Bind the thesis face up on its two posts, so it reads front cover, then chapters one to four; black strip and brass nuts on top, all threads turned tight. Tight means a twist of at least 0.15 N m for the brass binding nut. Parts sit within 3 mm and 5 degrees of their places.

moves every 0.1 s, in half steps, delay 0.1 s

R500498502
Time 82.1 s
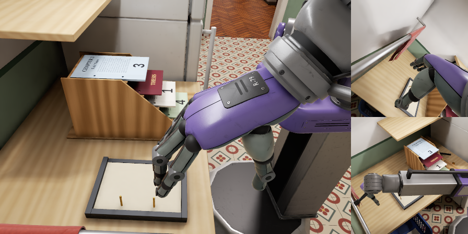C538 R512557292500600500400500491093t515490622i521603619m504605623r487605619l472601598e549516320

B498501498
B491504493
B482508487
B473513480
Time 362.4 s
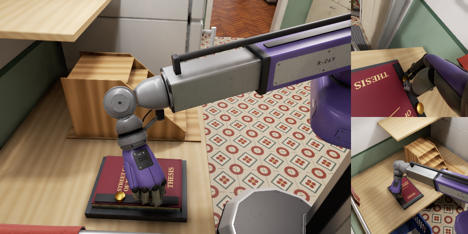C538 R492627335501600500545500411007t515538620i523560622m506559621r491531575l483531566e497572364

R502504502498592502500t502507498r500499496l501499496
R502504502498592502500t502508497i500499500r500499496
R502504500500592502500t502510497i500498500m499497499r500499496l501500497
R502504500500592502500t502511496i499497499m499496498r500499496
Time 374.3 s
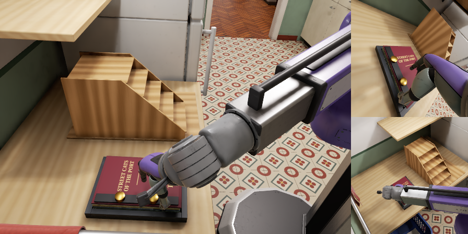C538 R492624335501600501435500576041t515507622i515591622m506536587r491532578l482532570e532569331

R502498502498384502500t500505500i500491501
R502498502498388502500t500504500i500491501
R500498502498392502500t500504500i499489500
R500498502498394502500t500505500i499490500
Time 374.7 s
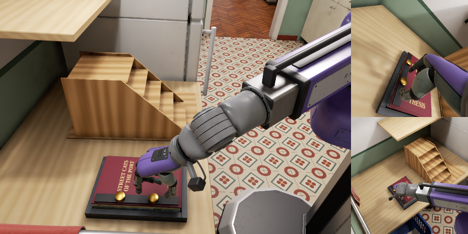C538 R492624335501600501400501507028t515515622i515581623m506536587r491532578l482532570e541568349

R500498502496394500500t500506500i500494500
R500500502496394500500t500506500i500497500
R500504502496388500500t501500499i501493499
R500506502496384500500t500499500i500499500
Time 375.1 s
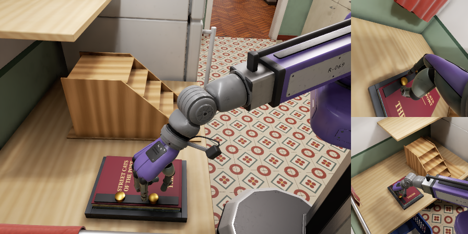C538 R492624335500600502421501439017t515522622i515571623m506536587r491532578l482532570e535568364

R500508502496384498500t500502500
R500510502498384498500
R500510502498386498500
R500508500498398498500
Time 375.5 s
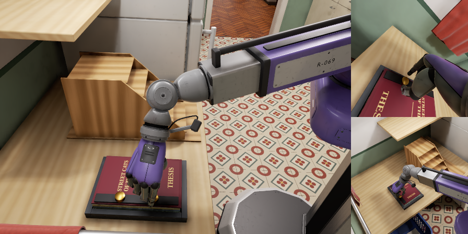C538 R492626335499600501489501401015t515523622i515570623m506536587r491532578l482532570e516571370

R500506502500416496500
R502504502500446496500
hold
R502498500500494498500
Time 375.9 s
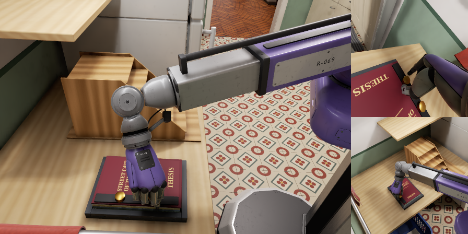C538 R492628335499600500546501411014t515524622i515570623m506536587r491532578l482532570e500573365

hold
hold
hold
hold
hold
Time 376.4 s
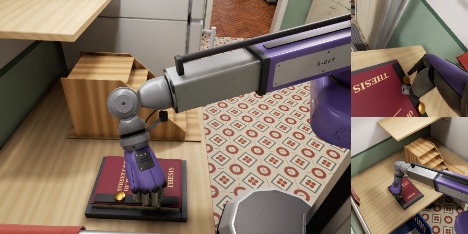C538 R492628335500600500548500412014t515524622i515570623m506536587r491532578l482532570e499573364

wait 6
R502502502t500503500i501494499
R504506504t500505500i501492499
R504506504t500505500i500494499
Rt500505500i499500500
Rt500505500i499505501
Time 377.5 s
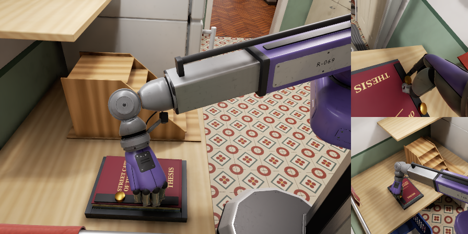C538 R492629335500600500548500412007t515528622i515565622m506536587r491532578l482532570e500574365

Rt501512496i501492498m500499498r500499498l501500499
Rt503524489i504477493m500498496r500499496l501499497
R502498500500502500500t504533483i506466487m500498496l502499496
R502496500500510500500i506469488m501498496r500499496l502499496
R502496500500522500500m501498496r500499496l502500496
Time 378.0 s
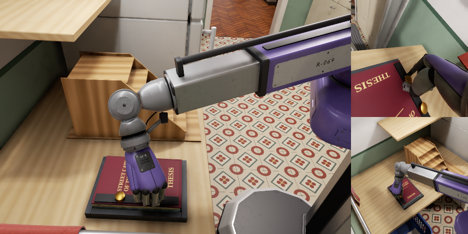C538 R492629335500600500548500412002t516532621i516563622m506535583r491531575l482532567e500574365

R502496500500538502500t504532483m500499496r500499496l501499496
R502496500500550502500m500499496r500499496l501499496
R500496500498556502500m500499496r500499496l500499496
R500496500498558500500t508532484m500499496r500499496
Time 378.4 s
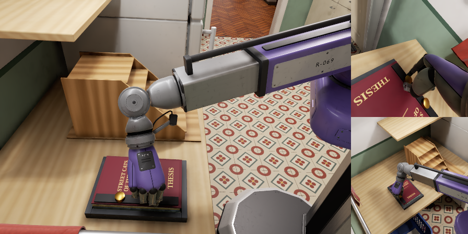C538 R492629335500600501526501403001t513532621i516563622m507533579r492530572l484530562e506574368

R498496500500558500500m500499496r500499496l500500498
R498496502500558502500t511532483m500499496r500500496l501501498
R498496502500558502500m500500496r500500496
R498496502500556502500
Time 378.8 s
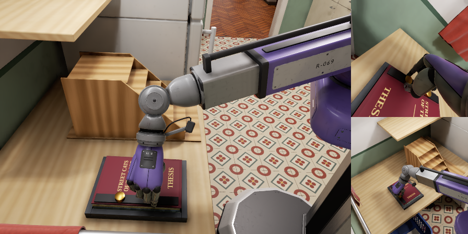C538 R492629335501600500487500401000t511532621i516562622m507532574r492529567l483530558e516574370

R498496502500550502500m500500497r500500496
R500494502500538502500
R500494502500522502500
R500496502t512533483m500500499l500500501
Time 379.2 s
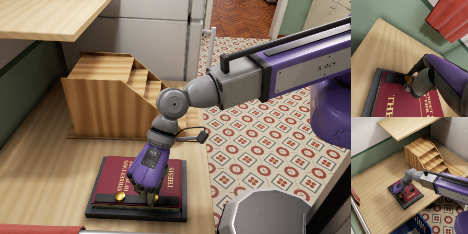C538 R492629335500600500455500411001t511532621i516563622m507532571r492529565l484531556e525573369

hold
R500496502500502500500
hold
hold
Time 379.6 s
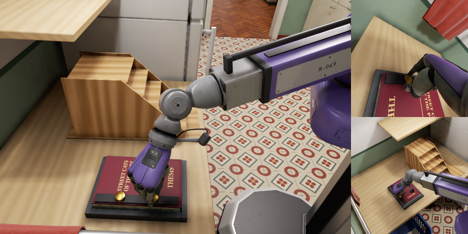C538 R492629335500600500451500413001t512532621i516563622m507532570r492529564l483531556e526573369

R502494502t509525489i504478492r500500499
Rt503509497i501492498l500500501
Rt500499500i499500500r499500500l500500499
R502494502500494500500i499500500r499500500l501500500
R502494502500462500500t500499500i499500500r500500499l501500500
R502498502500428500500i500500499r501500500
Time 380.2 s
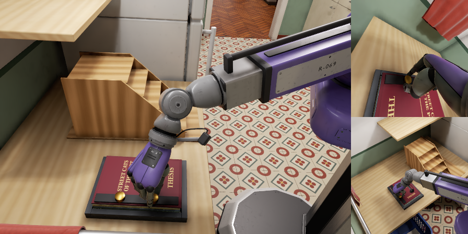C538 R492629335500600500452500412004t512529622i515565623m507532570r492529565l483531556e526573369

R500500502500404500500t500498500i500501500
R502500502500396500500t503506499i500497500m499504517r499503513l499501515
R502498500500400498500t505520493i503483496m499503514r499502510l499501512
R502498500500412498500t506531487i505470490m500502506r499501503l500501506
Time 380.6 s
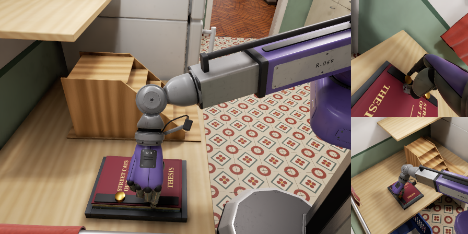C538 R492629335499600501508501400005t513529622i515566623m507532573r492529568l483531559e511573369

R500498500500444498500t505534483i506468487m500499496r500499496l501500497
Rt503534483l502500496
Rm500499496r500499496l501500496
Rm500499496r500499496l501500496
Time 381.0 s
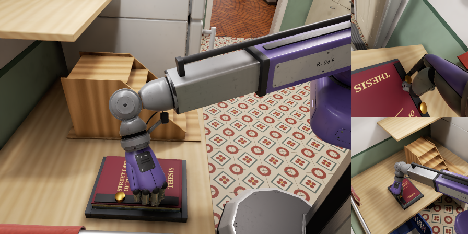C538 R492629335499600500548501412002t517532621i516563622m506534579r492530572l483531563e500574365

Rt501532483m501499496r500499496l501500496
Ri506469487m501499496r500499496
R502496500498510500500m500499496r500500496l500500498
R502496500498524500500
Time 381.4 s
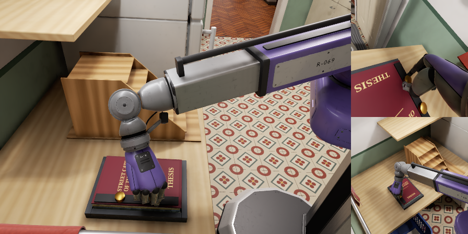C538 R492629335500600501548501412001t517532621i516563622m507533574r492528567l484531558e500574365

R502496500500538500500t501532484m500500497r500500497
R502498500500550500500
R500498500500556500500
R500498500498558500500
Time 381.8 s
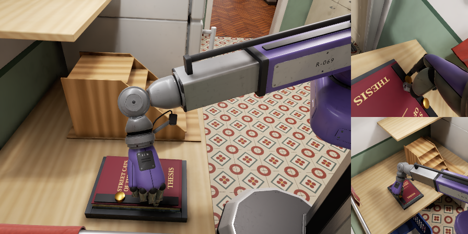C538 R492629335500600501526501403001t513531621i516563622m507532571r492528565l483531557e505574368

R498496500498558502500
R496496502500558502500
R494496502500558502500
R494496502500558502500
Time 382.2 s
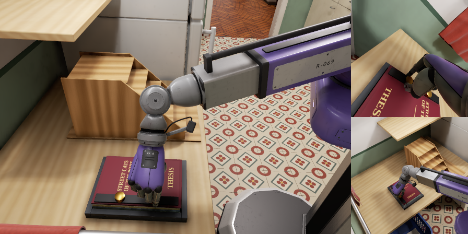C538 R493629335501600500488500401000t510532621i517561622m507532570r492528565l483531557e516574370

R492496502500550502500t511532484i504472488r500501498l501500500
R492496504500540502500
R492496506500524502500t516533484i503475489
hold
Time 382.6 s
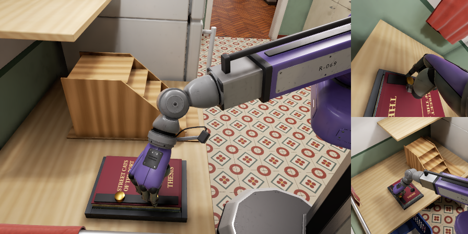C538 R493629334501600500456500410000t505532620i518559621m507532570r492529564l483531556e525573369

Rt518533483
hold
R492498506500502502500
hold
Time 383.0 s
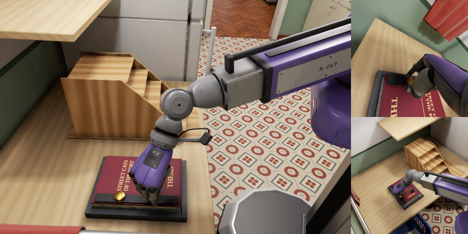C538 R493629334501600500452500412000t508532621i519559622m507532570r492529564l483531556e526573369

hold
R492496504t514529486i502478491
Rt506513496i500491497r500500499
R492496506t499500500i501500500r500500501
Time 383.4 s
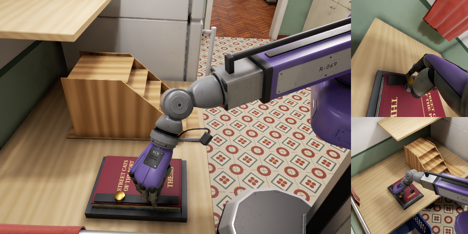C538 R493629334500600500452500412000t509532621i518559622m507532570r492529564l483531556e526573369

R492496508500496502500i502500500r499500500
R492496506502466502500t498500499i501500500r500500499
R496498504502430500500t499501499r500500499
R498500502500404500500t500499499i501499499
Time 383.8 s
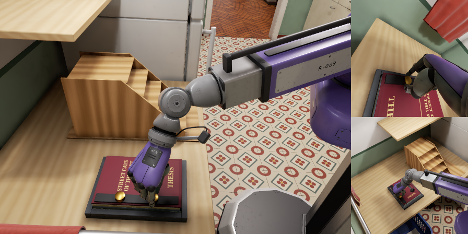C538 R492628335500600500459500409004t509529621i518564622m507532570r492529565l483531557e524573369

R500500502500396498500t507507499i497501500m499504516r499503513l499501514
R500500502500398498500t508520494i499488497m499503513r499502510l499501511
R500498502500412498500t508532487i501474491m500501506r499501503l500501506
R502498502498446498500t505534484i504469487m500499496r500499496l501500497
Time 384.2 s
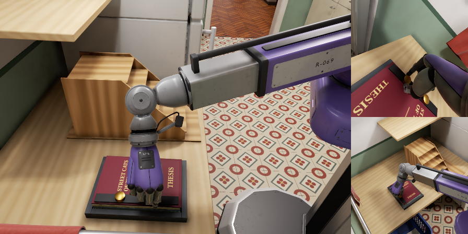C538 R492629335499600501525501403004t513530621i517564622m507535581r492530574l482531566e505573368

R504498500500476498500t503532484
Rt502532484m500499496r500499496l502500496
Rm500499496r500499496l501500496
Rm500499496r500499496l501500496
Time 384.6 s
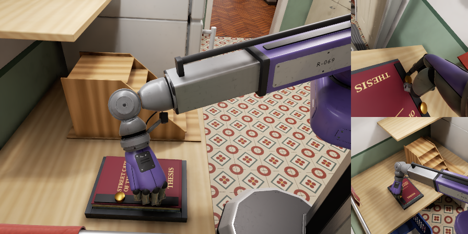C538 R492629335500600500548500412002t512532622i518563622m507534577r492529570l483531562e499574365

R500498500500502500500m500499496r500499496l500500497
R500498500500510500500m500499496r500500496l500500498
R500498500498522500500
R500496500498538500500
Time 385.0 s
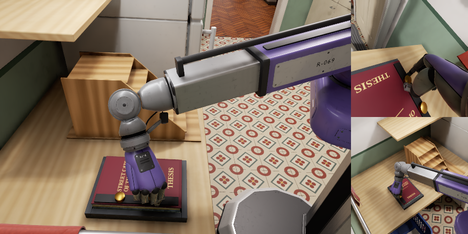C538 R492629335500600501546500411001t512532622i517563622m507532572r492528566l483531558e500574365

R500496500500550502500t504532484i504470487m500500498r500500498
R500496500500556502500
R500496502500558502500
R498496502498558500500
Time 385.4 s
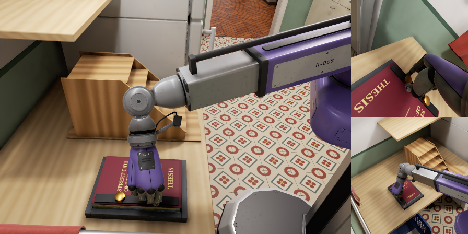C538 R492629335500600501517501401000t507533621i518562622m507532570r492529565l483531557e508574368

R498494502500558502500
R498494502500558502500t513530486l501500500
R498494502500556502500
R498496504500548502500t517530486i503474489
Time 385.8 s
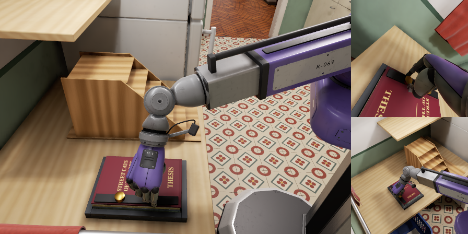C538 R492629334501600500477500403000t501535619i518560622m507532570r492528564l483531557e518574370

R496496504500538502500
R496496506500524502500t520530485
hold
hold
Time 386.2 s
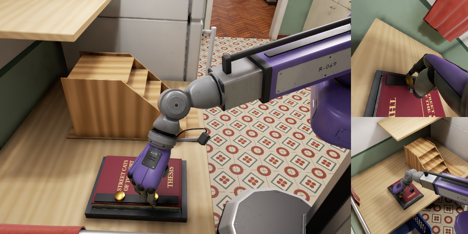C538 R492629334500600499452500412000t499534619i517559621m507532570r493528564l483531557e525573369

Rt516526487
Rt514526487i505472488
hold
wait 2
R510496500t511520491i503478491
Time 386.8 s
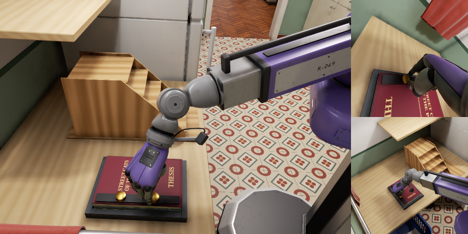C538 R491629335500600499451499413000t503541618i517559622m507532569r493528564l483531557e525573369

Rt504507498i501492498
Rt501500500i499500500r500500501
R508496500502494500500t501499500i499501500r500500499
R508496500502462500500t502498500r500500499
R508498502500428500500i500500499r500500499
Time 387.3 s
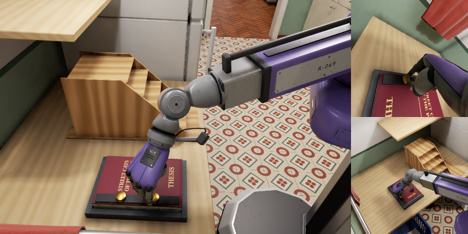C538 R491629335500600500452500412000t501541618i517562622m507532569r493528565l483531557e525573369

R506500502500404500500t503497501i500501500
R504500502500396500500t515497505i498506501m499504517r499503514l499502514
R502498500500400498500t515501504i499507501
R502500502500414498500t513511498i500493498m500503512r499502509l499501510
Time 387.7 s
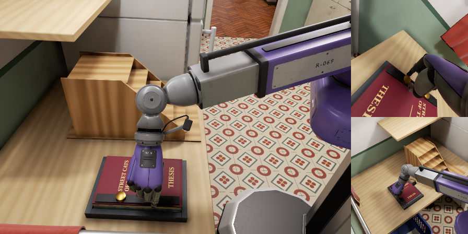C538 R492629335499600501509501400000t502535619i516566623m507532573r493529567l483531559e511573369

R502500500500446498500t510523491i503481495m501500500r499500498l501500500
Rt507524490i503481495m501498496r500499496l501499496
Rt505527489i503480495m500498496r500499496
Rt503528488i502479495m500498496r500499496l501499496
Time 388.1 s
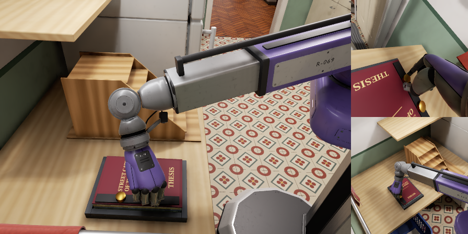C538 R492629335499600500548501412003t514532623i516565622m507534583r492530575l483531567e499574365

R506500500500500498500t503529487i503478494m500499496r500499496l501500497
R506500500500502498500t503530486i504477493m500499496r500499496l501500497
R504500500500512498500t504532485i504476492m500500497r500499496l501500497
R504500500500524500500t504533485i504475492m500500497r500499496
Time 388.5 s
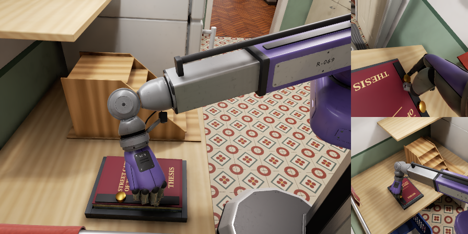C538 R492629335500600500548501412002t513532623i516565623m507533578r492529571l483531562e499574365

R504500500498538500500t504534484i504474491m500500497
R504500500498550500500t505534483i504473490m500500497r500500497l500500499
R504498500498556500500t507535483i504472490m500500497
R504498500500558500500t509535482i503472489m500500497r500500497l501500499
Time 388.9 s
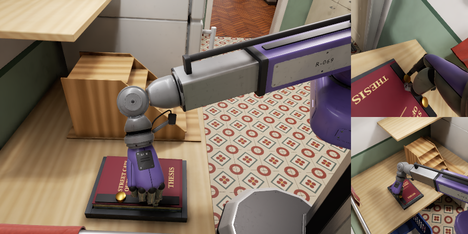C538 R492629335500600500527500404000t510534622i518564623m507533574r492528568l483531560e505574368

R504498500500558500500t511535482i500471488l501500499
R502498500498560500500t514535481i503470487m500500498r500500497
R502498500498558502500
R506496500500558502500
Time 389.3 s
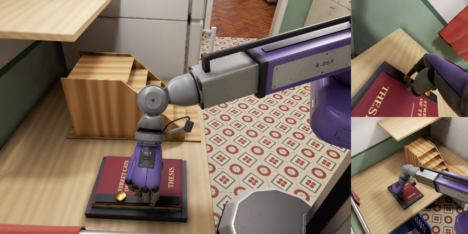C538 R491629335500600500487500401000t506536621i516562622m507533571r492528566l483531558e515573370

R508496500500550502500
R508496500498540500500
R506494500498524500500t517532483m500500499r499501498l500500499
hold
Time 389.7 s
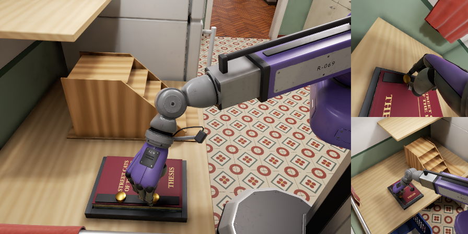C538 R491629335500600500455500411000t504539620i518561622m507533571r492528565l483531558e524573369

Rt519531483
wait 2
R508494498t511516494i501485496
Rt499500500i500499500r500500501
R508492500t500499500i500501500r500500501
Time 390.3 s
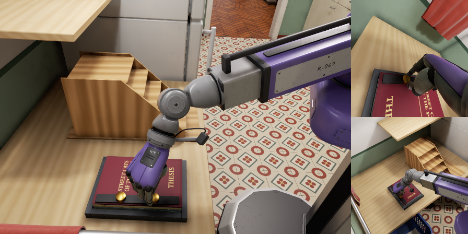C538 R491629335500600500451500413000t504539620i518562622m507533570r492529564l483531556e525573369

R506494500500494500500r500500499
R506496500502464500500t503500500r500500499
R504498500502430500500t503500500i500499500
R504498500500408500500t504497500i500504500m500500501r500500501l500500501
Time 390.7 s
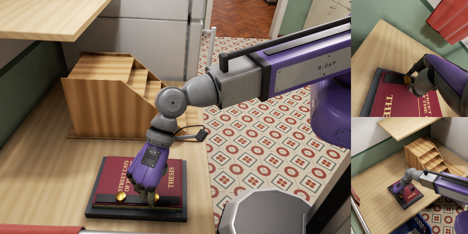C538 R492629335500600501466501406000t501536620i518564622m507533570r492529564l483531556e523573369

R502498500498402500500t510492501i499510501m500501508r500500505l500501505
R502498500500402498500t512488500i498513500m500502509r499501509l500499507
R500498502500410498500t514489500i498508500m500502509l500501507
R500498502500440498500t510493500m499502508r500501506
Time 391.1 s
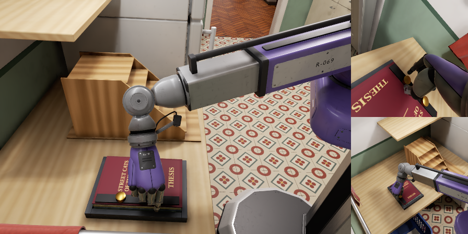C538 R492629335499600500532500405014t512526621i516575623m507534578r492529571l482530562e507573368

Rt502500501i499499500m499502507r500501503l500501503
Rt498503501i499498500m500501503r500501504l500501506
Ri500497500m500501503
Ri500497500r500501502l500501504
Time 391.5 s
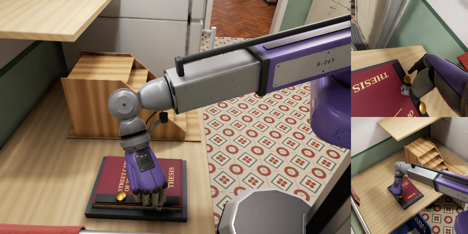C538 R492629335500600500548500412017t516523622i515575623m506536585r491531577l482532568e499574365

Ri500497500l500501502
Ri500497500
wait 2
Ri500501500
Rt500503500i500498500
R502500502t500504500i500497500
Rt500504500
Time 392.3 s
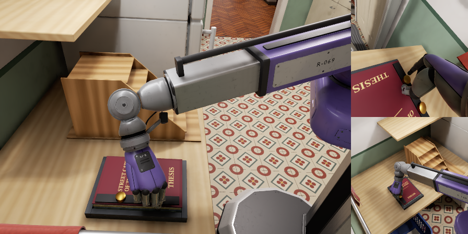C538 R492629335500600500548500412014t515525622i515571623m506536586r492531578l482532570e499574365

Rt500504500i500497500
Rt500504500i500497500
Rt500501500i500496500
Rt499499500i500495500
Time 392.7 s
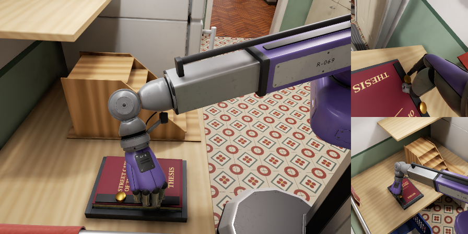C538 R492629335500600500548500412008t515529622i515567623m506536586r492531578l482532570e499574365

Rt500499500i501495499
Rt501510497i501492498r500500499
Rt502524491i503479494m500498496r500499496l501499497
Rt504535484i505468488l501499496
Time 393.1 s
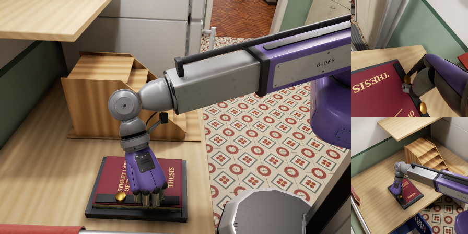C538 R492629335500600500548500412005t515529622i516563622m506536586r492532578l482532570e500574365

Rt504534483i506466486m500498496r500499496l502499496
Rm500498496r500499496l502499496
Rt505533483m500498496r500499496l501499496
Rm500499496r500499496l501499496
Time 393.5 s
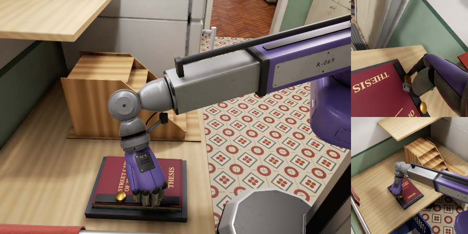C538 R492629335500600500548500412002t515531622i517563622m506533581r492530574l484531564e499574365

Rm500499496r500499496l501499496
Rm501499496r500499496
Rm501499496r500499496l500500498
R502496502500506500500m500499496r500499496
R502496502500516500500
